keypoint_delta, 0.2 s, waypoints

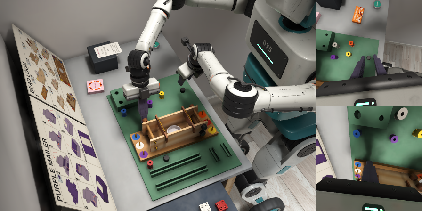R -54 1058 782, 6 94 -33, 92 7 38, 0. L 110 1023 972, -16 92 37, 77 -12 63, 33. Base. Camera 1114, 0 78 63, 100 0 0

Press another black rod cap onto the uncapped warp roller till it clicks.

R500500500 L503521509492503493485493502 B500500500
